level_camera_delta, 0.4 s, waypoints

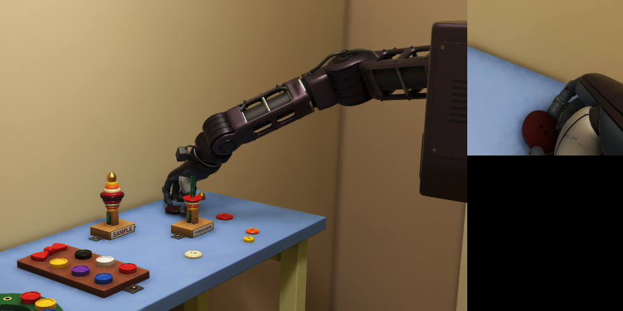R -108 422 1366, -15 98 -10, -57 0 82, 24, tips 13 14 90, 13 64 91, 5 37 61, -9 34 54, -18 33 49. Camera 424, 0 22 98, 100 -2 0

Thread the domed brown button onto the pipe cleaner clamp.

R502474494500482500485t500505500i501494499m500500496r500500497l500500498
